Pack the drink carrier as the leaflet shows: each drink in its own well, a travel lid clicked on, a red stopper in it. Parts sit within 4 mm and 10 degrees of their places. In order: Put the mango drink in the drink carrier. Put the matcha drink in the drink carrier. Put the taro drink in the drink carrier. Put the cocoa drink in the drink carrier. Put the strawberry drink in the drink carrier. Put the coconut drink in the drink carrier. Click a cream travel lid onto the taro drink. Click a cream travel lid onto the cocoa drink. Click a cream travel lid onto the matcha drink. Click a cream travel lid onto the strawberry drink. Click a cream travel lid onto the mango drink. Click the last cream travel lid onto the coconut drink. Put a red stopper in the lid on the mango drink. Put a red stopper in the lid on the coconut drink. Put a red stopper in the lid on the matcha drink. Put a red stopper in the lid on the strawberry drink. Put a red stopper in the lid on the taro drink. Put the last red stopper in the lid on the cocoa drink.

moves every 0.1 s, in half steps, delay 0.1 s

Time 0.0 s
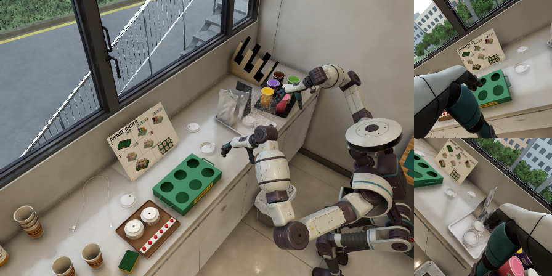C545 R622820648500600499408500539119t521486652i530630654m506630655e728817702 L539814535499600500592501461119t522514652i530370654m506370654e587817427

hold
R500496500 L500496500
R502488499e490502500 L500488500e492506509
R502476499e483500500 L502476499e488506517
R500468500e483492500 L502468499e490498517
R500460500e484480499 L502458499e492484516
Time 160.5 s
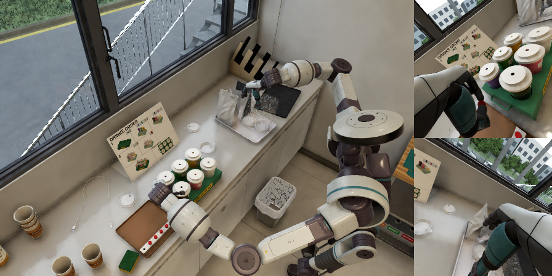C545 R562807638500600500443500582116t521490653i530626655m506626655e684768658 L445848500498600505533506406004t524460633i527427635m509444579e538819404

L534480585
L539490592
L543496598
L542496600e489500548
L542498600
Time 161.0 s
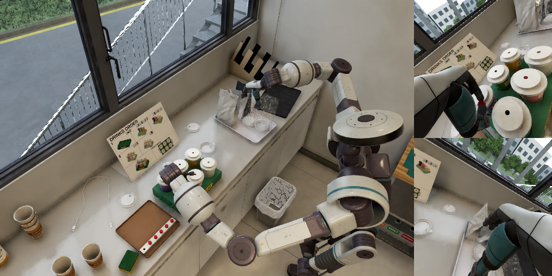C545 R562807638500600500443500582116t521490653i530626655m506626655e684768658 L455844525498600506533506406004t524460633i527428635m509444579e535820416

L543498598
L545498599
L542496600
L542498600e493496565
L544498601e495494566
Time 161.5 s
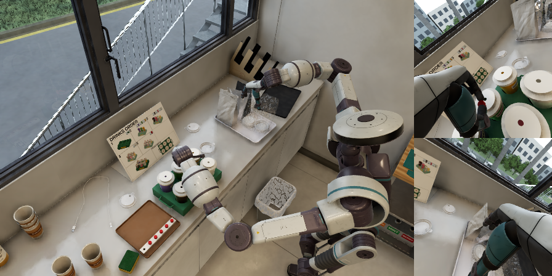C545 R562807638500600500443500582116t521490653i530626655m506626655e684768658 L468843554498600506533506406004t524460633i527428635m509444579e533820432

L543498598e498496568
L542500594e500498570
L533498576e500496557
L524500553500500500500
L511498527
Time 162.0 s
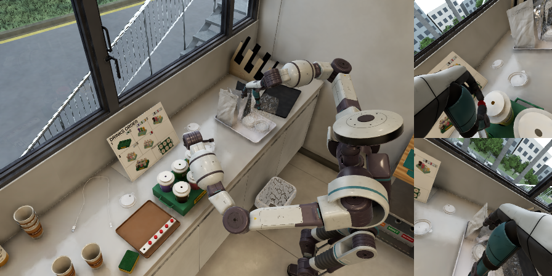C545 R562807638500600500443500582116t521490653i530626655m506626655e684768659 L477843575498600505533506406004t524460633i527428635m509444579e533819448

hold
hold
hold
hold
hold
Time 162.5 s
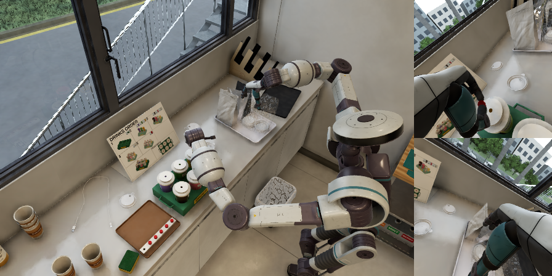C545 R562807638500600500443500582116t521490653i530626655m506626655e684768658 L478843577498600506533506406004t524460633i527428635m509444579e533819449

L502516501
L503530503
L502534501
L500526500
L500520500
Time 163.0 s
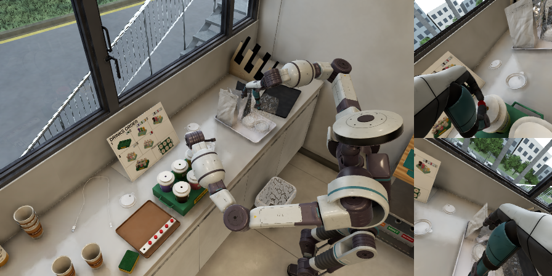C545 R562807638500600500443500582116t521490653i530626655m506626655e684768659 L478849577498600506533506406004t524460633i527428635m509444579e534822449

L500516500
L500512500
L500512500
L500508500
hold
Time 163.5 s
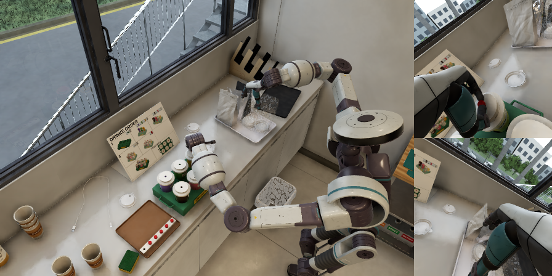C545 R563807638500600500443500582116t521490653i530626655m506626655e684768659 L479851577498600506533506406004t524460633i527427635m509444579e535823449

L500506500
hold
Lt502492497i502508496
L500510500t502489496i502510495
L500516500
L500514500i502511495
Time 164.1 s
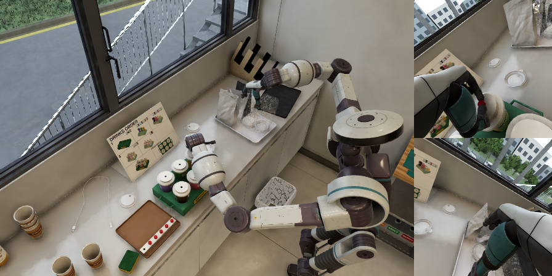C545 R562807638500600500443500582116t521490653i530626655m506626655e684768659 L479852577498600506533506406004t524460633i527427635m509444579e535824449

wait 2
L500504500t500494498i500506497
L500502500t499500500i499500500
Lt500501500
Li500499500
Lt500501500i500499500
Lt500502500i500498500
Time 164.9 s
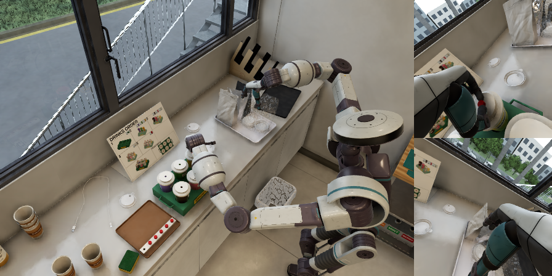C545 R562807638500600500443500582116t521490653i530626655m506626655e684768659 L479853577498600506533506406006t524461633i527426635m509444579e535824449

Lt500506500i500494500m500500501
L499500502t500510501i499488500m500501506
L499492502t500510501i498488500m500502509
L498478499t500508501i499494500m500502509
L498454493t500502500i500501500m500500507
L494438485t500497500
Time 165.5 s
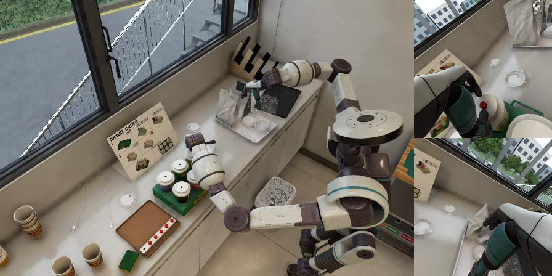C545 R562807638500600500443500582116t521490653i530626655m506626655e684768659 L478848577498600506533506406022t524472633i525414635m509446590e534822449

L488446467t500495500i500502500m500500503
L478466448e491480461
L467486424m500500501e494490441
L461498408e499500432
L459508399e503508427
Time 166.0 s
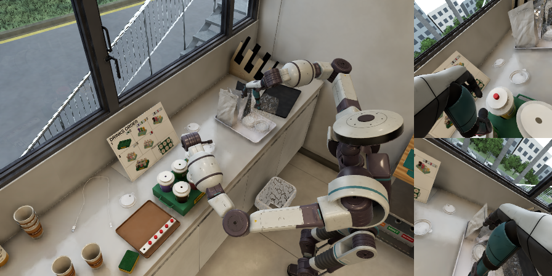C545 R562807638500600500443500582116t521490653i530626655m506626655e684768659 L472840561498600506533506406016t524467633i526416635m509446593e532819437

L459504399e505504429
L459502399
L459504399
L459508399
L458508400
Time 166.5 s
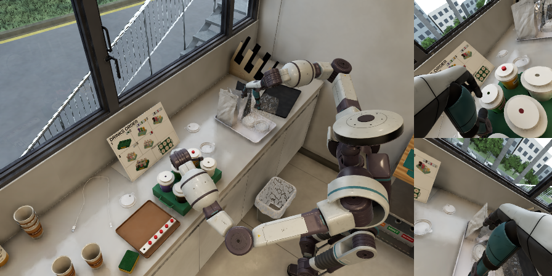C545 R562807638500600500443500582116t521490653i530626655m506626655e684768659 L461842534498600506533506406016t524467633i526416635m509446593e534820419

L458508400
L461514400e512496445
L459520402e512496448
L459524402e513500453
L461532403e514504457
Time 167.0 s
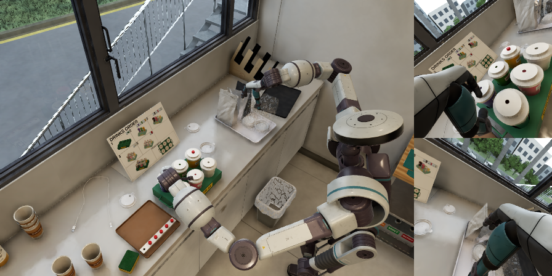C545 R562807638500600500443500582116t521490653i530626655m506626655e684768659 L450846507498600506533506406016t524467633i526416635m509446593e537820405

L461534406
L460540407
L463548410
L465552411
L465552414
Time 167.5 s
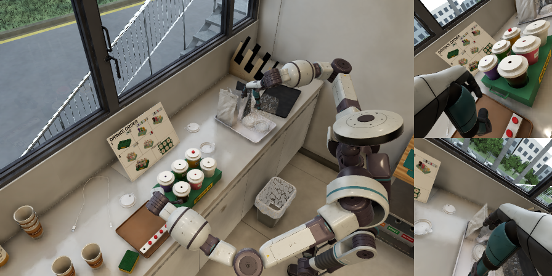C545 R562807638500600500443500582116t521490653i530626655m506626655e684768658 L439857483498600506533506406016t524467633i526416635m509446593e541822397

L466560415
L467564418e506506489
L465564419499498502500e505504494
L468560422e502504501
L476548438e499502507
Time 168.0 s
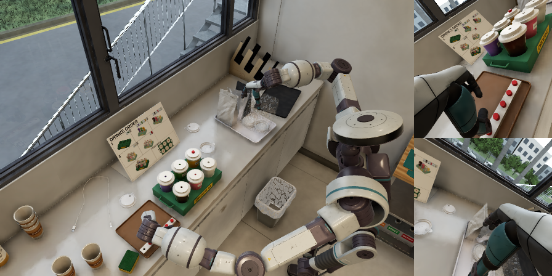C545 R562807638500600500443500582116t521490653i530626655m506626655e684768659 L430873461498600506533506406016t524467633i526416635m509446593e542824396

L483536458
L492520478
L498506493
hold
L500498500500500500500
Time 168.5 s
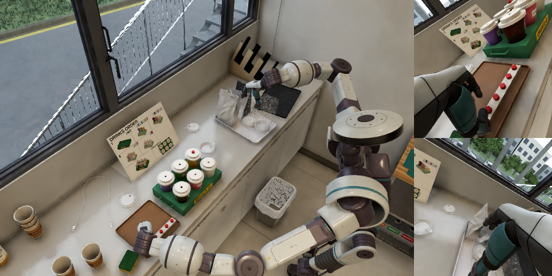C545 R562807638500600500443500582116t521490653i530626655m506626655e684768658 L428878455498600506533506406016t524467633i526416635m509446593e542824397

L500500500
L500502500t500499500i500502500
L500514500t500500499i500501500
L500528500t500498499i500503499m500500499
L499536502t500499500i500501500m500500501
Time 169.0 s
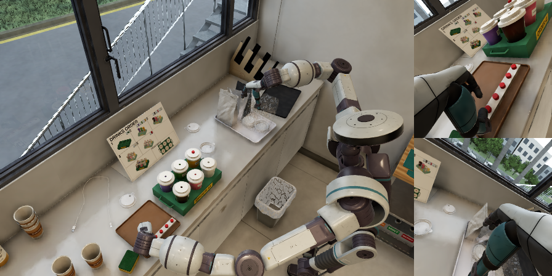C545 R562807638500600500443500582116t521490653i530626655m506626655e684768659 L428881455498600506533506406014t524467633i526418635m509446593e542825398

L499534502t500501500m500500501
L500530500t501496499i501504499m500500498
L500524500t500499500i500501500m500500499
L500512500i500501500
L500504500t500496499i501505499m500500498
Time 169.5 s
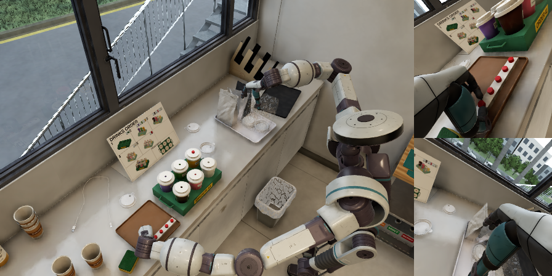C545 R562807638500600500443500582116t521490653i530626655m506626655e684768659 L428888455498600506533506406011t524464632i526420635m509446592e542827400

Lt500500501i500499501m500500501
hold
Lt500501502i500501501
Lt499497501i500505500
L500502500
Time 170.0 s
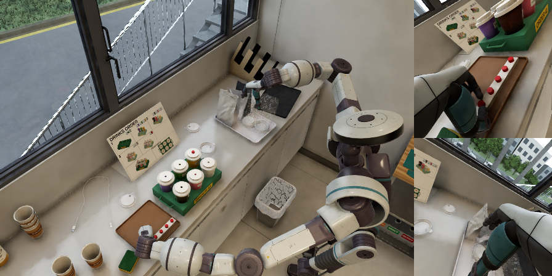C545 R562807638500600500443500582116t521490653i530626655m506626655e684768659 L428888455498600506533506406008t524462633i526423635m509446593e542827400

L500502500t500496500i501505500
Lt500497500i500503500
Lt500500499i500501499
Lt500498499i500503498m500500498
Lt501495498i501505497m500501496
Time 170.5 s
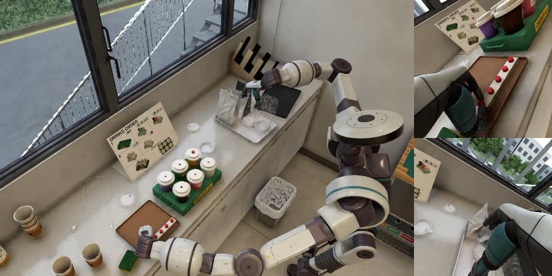C545 R562807638500600500443500582116t521490653i530626655m506626655e684768659 L428888455498600506533506406004t524460633i527426635m509446592e542827400

L500500500i501506497
L500490500t501493498i501506498m500500496
L500478500m500500496
L500464500i501507498m500500496
L502452504i501507497m500500496
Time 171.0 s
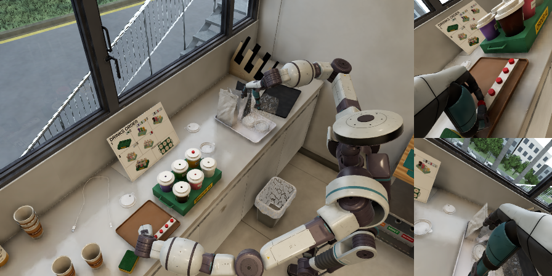C545 R562807638500600500443500582116t521490653i530626655m506626655e684768658 L428884455498600506533506406002t524460633i527427635m509446586e542826399

L512434520m500500496
L525422539e507482467
L541426557m500500497
L552436572
L557444581m500499498
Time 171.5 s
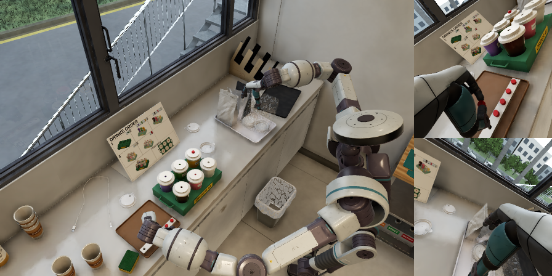C545 R562807638500600500443500582116t521490653i530626655m506626655e684768658 L436866466498600505533506406003t524460633i527427635m509446581e544823391

L555446581
L555448584m500498499
L556454586e496494502
L559458585
L561464587
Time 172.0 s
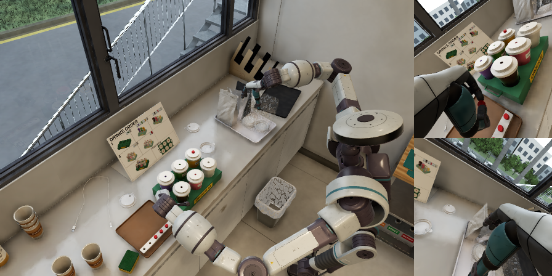C545 R562807638500600500443500582116t521490653i530626655m506626655e684768659 L451852489497600505533506406004t524460633i527427635m509444579e544823391

L561470589
L561474592
L561480592
L563486591e489502532
L564488592e488502537
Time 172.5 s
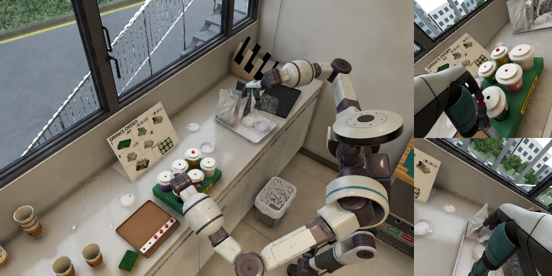C545 R562807638500600500443500582116t521490653i530626655m506626655e684768659 L468846513498600506533506406004t524460633i527427635m509444579e542824398

L563490591e487504541
L564496592
L563496593
L563494593
L563494593
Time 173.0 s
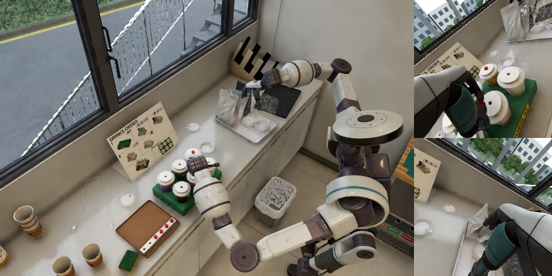C545 R562807638500600500443500582116t521490653i530626655m506626655e684768658 L485844537498600506533506406004t524460633i527427635m509444579e538826411

L564496592
L562496588
L549496572e492498550
L535498552
L516498524
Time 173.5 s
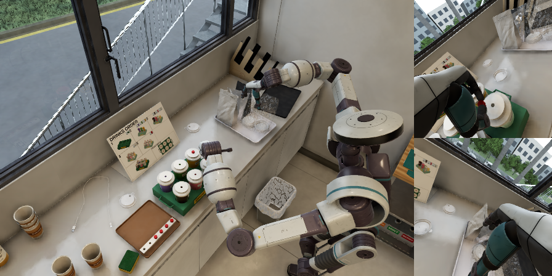C545 R562807638500600500443500582116t521490653i530626655m506626655e684768658 L499843558498600506533506406004t524460633i527427635m509444579e536827425

L508502506
hold
hold
hold
hold
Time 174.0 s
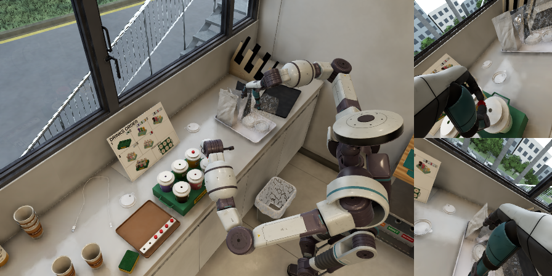C545 R562807638500600500443500582116t521490653i530626655m506626655e684768658 L500843559498600506533507406004t524460633i527427635m509444579e536827426

L499514502
L502528501
L502534501
L500528500
L500520500
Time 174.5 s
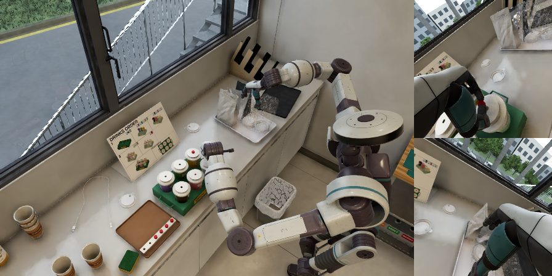C545 R562807638500600500443500582116t521490653i530626655m506626655e684768658 L501849559498600506533506406004t524460633i527427635m509444579e538830426

L500514500
L500510500
L500512500
L500508500
hold
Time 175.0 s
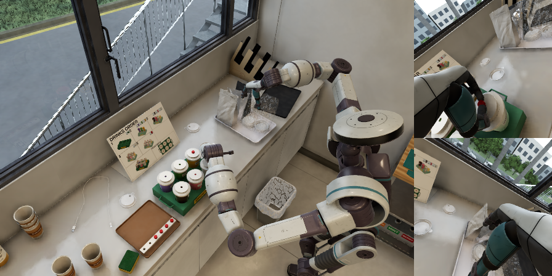C545 R562807638500600500443500582116t521490653i530626655m506626655e684768659 L501852559498600506533507406004t524460633i527427635m509444579e538832425

hold
L500512500t501492497i502508496
L500516500t501490496i502510495
L500514500
Lt502489495i502511494
Lt501489496
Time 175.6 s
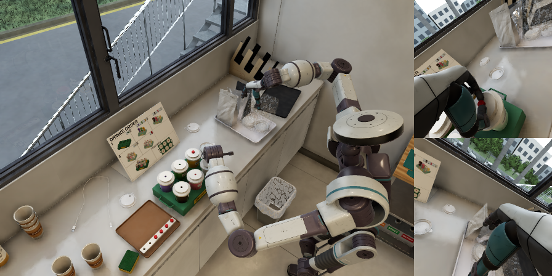C545 R562807638500600500443500582116t521490653i530626655m506626655e684768658 L501853559498600506533507406004t524460633i527427635m509444579e539832425

hold
Lt501492497i501509496
L502504501t500497499i500503499
L502502501t500501500i500499500
L500500500
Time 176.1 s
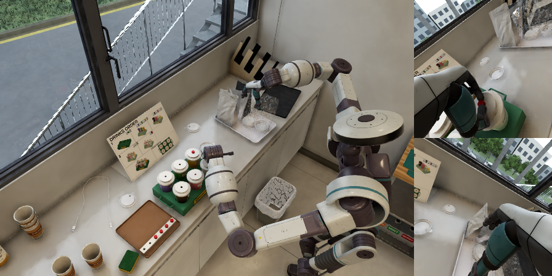C545 R562807638500600500443500582116t521490653i530626655m506626655e684768659 L501853559498600506533507406004t524460633i527427635m509444579e539832425

Lt500501500i500499500
Lt500501500i500499500
Lt501504500i500497500
Lt501508500i499491499m500501504
Lt500509501i498491500m500500507
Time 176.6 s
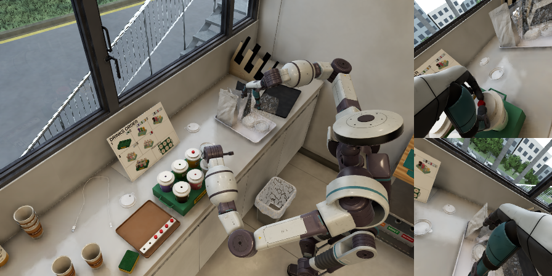C545 R562807638500600500443500582116t521490653i530626655m506626655e684768658 L501853559498600506533507406009t524463633i527424636m509444579e539832425

L499492502t500507501m500500507
L500480500i499498500m500500507
L497456495t500501500m500501506
L492440488t500497500m500501505
L480444473500502500500
